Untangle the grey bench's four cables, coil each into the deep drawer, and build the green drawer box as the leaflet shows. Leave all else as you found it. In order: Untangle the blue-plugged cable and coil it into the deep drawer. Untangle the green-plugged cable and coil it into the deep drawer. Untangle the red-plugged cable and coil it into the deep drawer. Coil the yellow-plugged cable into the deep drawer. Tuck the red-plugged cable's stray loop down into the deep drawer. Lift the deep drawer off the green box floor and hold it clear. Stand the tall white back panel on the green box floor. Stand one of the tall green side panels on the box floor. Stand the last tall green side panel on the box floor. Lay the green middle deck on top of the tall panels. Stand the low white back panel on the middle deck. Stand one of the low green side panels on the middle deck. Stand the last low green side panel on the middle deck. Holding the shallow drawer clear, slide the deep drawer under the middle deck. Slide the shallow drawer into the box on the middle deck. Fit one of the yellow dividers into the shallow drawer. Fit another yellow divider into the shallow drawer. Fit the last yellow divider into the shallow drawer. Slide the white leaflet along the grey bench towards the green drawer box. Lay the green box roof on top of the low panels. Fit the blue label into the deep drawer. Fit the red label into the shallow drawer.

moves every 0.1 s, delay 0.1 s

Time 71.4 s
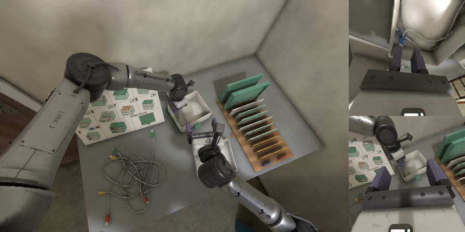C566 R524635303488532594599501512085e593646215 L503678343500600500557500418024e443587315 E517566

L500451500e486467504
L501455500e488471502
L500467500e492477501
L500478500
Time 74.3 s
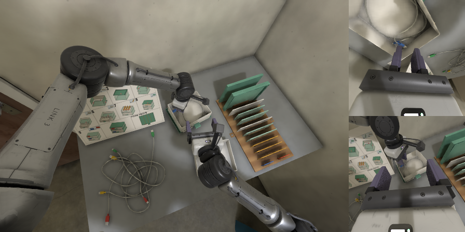C566 R524636303489532594599501512085e593646214 L509672337500600500454500411024e443582316 E517566

L504510497500518500500
L503511497500517500500
L503510497501517500500
L503510497500517500500
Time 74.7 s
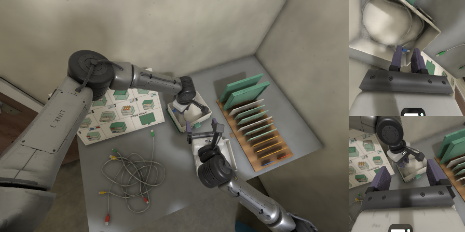C566 R524636303489532594599501512085e593646215 L511677335500600500432500426024e446585315 E517566

L503509497500515500500
L503508497500513500500
L503508498500513500500e504503498
L502510498500512500500e505505498
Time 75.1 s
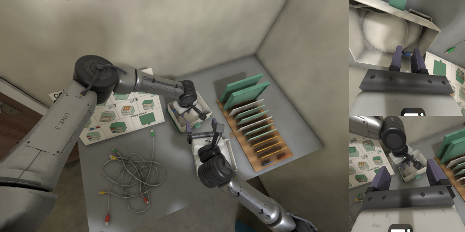C566 R524636303489532594599501512085e593646215 L512681334500600500417500444024e448588314 E517566

L502516498500511500500e507510497
L502523498500510500500
L502527499
L500528500
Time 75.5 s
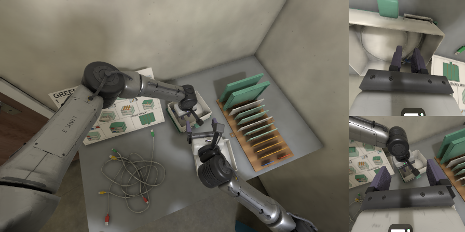C566 R524635303489532594599501512085e593646215 L513688333500600500409499458024e451592313 E517566

L500524500
L500518500
L500509500
L500503500501501499500
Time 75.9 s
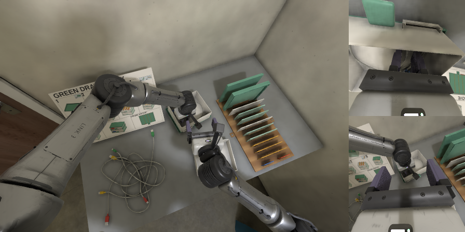C566 R524635303489532594599501512085e593646215 L513698333500600499410499457024e454601309 E517566

hold
L500499500500500500476
hold
hold
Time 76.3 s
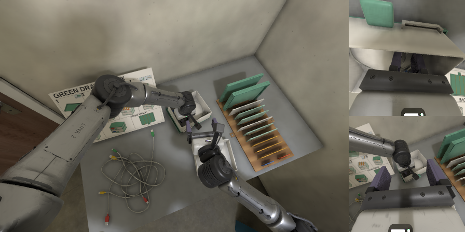C566 R524635303489532594599501512085e593646215 L513698333500600500409500458024e453601309 E517566

hold
hold
hold
hold
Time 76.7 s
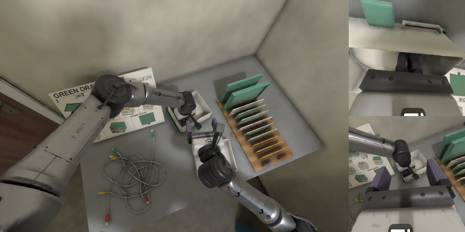C566 R524635303489532594599501512085e593646215 L513698333500600500409500458004e453601309 E517566

hold
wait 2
L500499502500495500500
L501497505500490500500
L501495507500487500500e504496501
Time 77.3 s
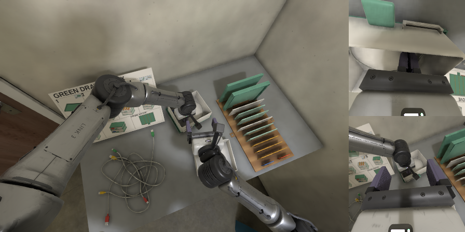C566 R524635303489532594599501512085e593646215 L513698334500600500410500455003e453601309 E517566

L501495508500485500500
L502494509500484500500
L501494508500483500500
L501494509500482500500
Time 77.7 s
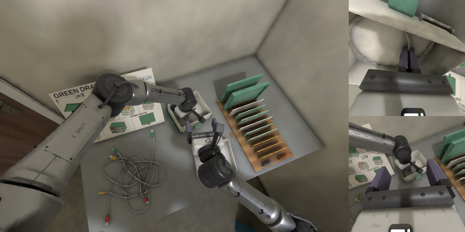C566 R524636303489532594599501512085e593646215 L514696337500600500422500437003e455600309 E517566

L501494509500482500500
L502495508500482500500
L501496508500482500500
L500497507500482500500e506498501
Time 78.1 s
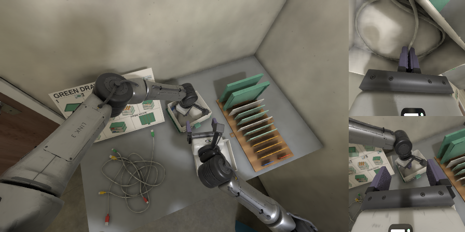C566 R524636303489532594599501512085e593646215 L514693341500600500443500418003e455600309 E517566

L500498506500482500500
L500499506500482500500
L499501506500482500500
L499501506500482500500
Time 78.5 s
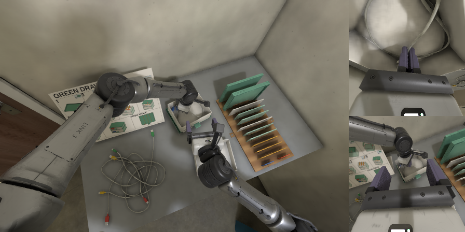C566 R524636303489532594599501512085e593646215 L514692344500600500467500406003e457599309 E517566

L499501505500483500500
L499501505500483500500
L499501505500482500500
L500500505500482500500
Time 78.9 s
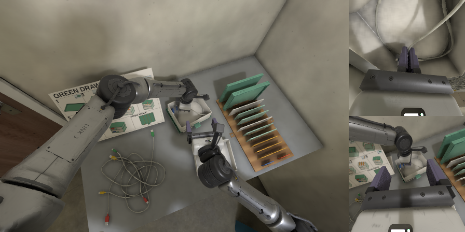C566 R524636303489532594599501512085e593646215 L514693346500600500494500400003e457601308 E517566

L500500505500482500500
L499501505500484500500e505499499
L499501504500486500500
L500500504500488500500
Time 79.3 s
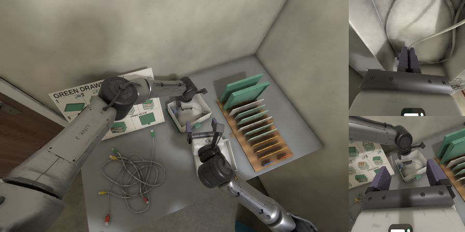C566 R524636303489532594599501512085e593646215 L514693348500600500520500402003e459601308 E517566

L499500503500490500500
hold
L500500501500498500500
hold
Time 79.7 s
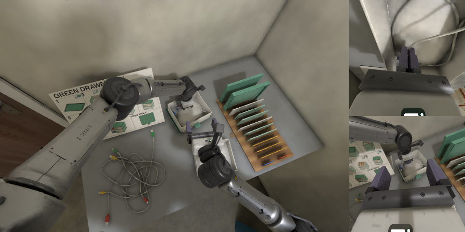C566 R524636303489532594599501512085e593646215 L513693349500600500534500406003e459602308 E517566

hold
hold
L501502501500497500500
L503504502500493500500
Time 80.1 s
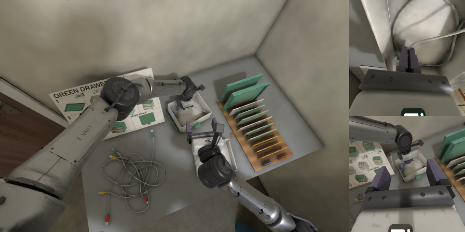C566 R524636303489532594599501512085e593646215 L513693349500600500535500406003e460602307 E517566

L505505502500490500500
L504505503500489500500
L504505503500491500500
L503504502500493500512
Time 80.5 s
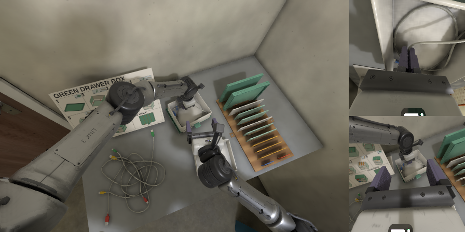C566 R524636303489532594599501512085e593646215 L515695350500600500547500412003e463605305 E517566

L502502500500496500500
hold
L500500501
hold
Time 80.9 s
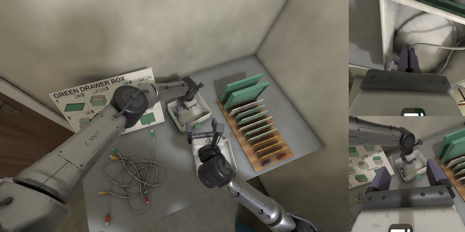C566 R524636303489532594599501512085e593646215 L516696351500600500553499415003e465606304 E517566

hold
hold
hold
L500488500
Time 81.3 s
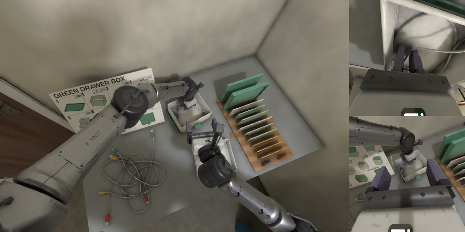C566 R524636303489532594599501512085e593646215 L516696351500600500553499415015e466606303 E517566

L500474500
L499460502e481464520
L497453500500500500507
L489453498500505500500
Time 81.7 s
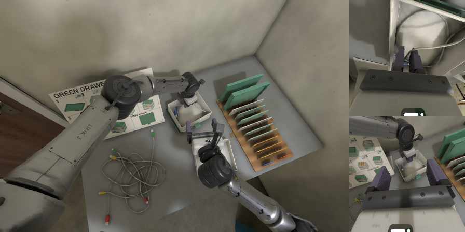C566 R524636303488532594599501512085e593646215 L516686351500600500553500415015e460597309 E517566

L478460495500510500500
L468474492499515500500
L463486487499517501500e460480507
L461494478499517501500e460480504
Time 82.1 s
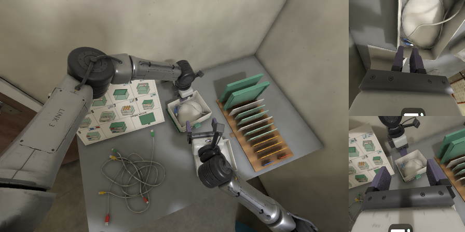C566 R524635303488532594599501512085e593646215 L507669349501600500541500409022e445582316 E517566

L461497470499517500500
L461499465500516500500
L462500461500514500500
L464500460499514500500e456499493
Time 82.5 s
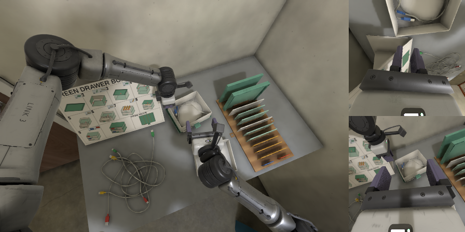C566 R524636303488532594599501512085e593646215 L490667337500600500517500401022e426575316 E517566

L464501460499514500500e458503491
L464501459499514500500e457506488
L465501459500514500500e459507486
L466501458500514501500e463504486
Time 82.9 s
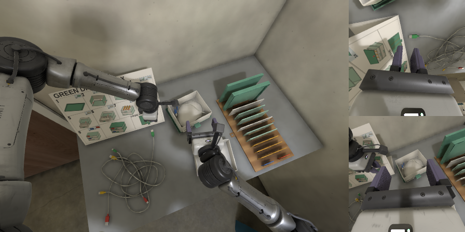C566 R524636303488532594599501512085e593646215 L475667320501600500495500400022e407575312 E517566

L468500457499513500500e464508483
L469500457499513500500e461511480
L468501456500514500500e462513477
L470505456500515500500e467514477
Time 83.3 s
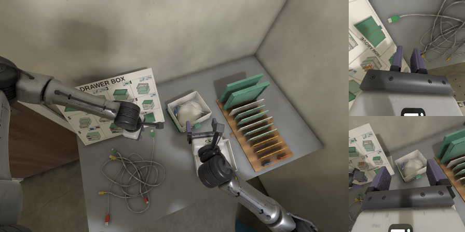C566 R524636303488532594599501512085e593646215 L460667301500600500475500403022e390578305 E517566

L473509456500515500500e474516478
L479518457500515501500e481523481
L485527459500516501500e491528486
L493534464499515500500e498533488
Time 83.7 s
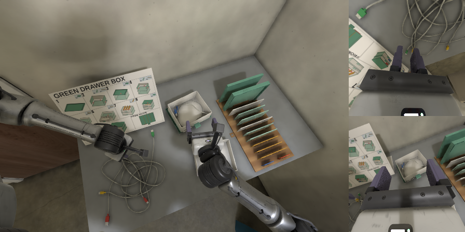C566 R524636303488532594599501512085e593646215 L449671282500600500454500411022e378586295 E517566

L497536469499514500500
L499529477500511500500
L500520484500507500500
L500510492500503500500
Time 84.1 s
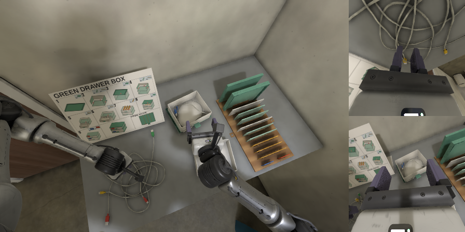C566 R524636303489532594599501512085e593646215 L447686268500600500436500423022e380599292 E517566

hold
hold
hold
hold
L500509501500501500500
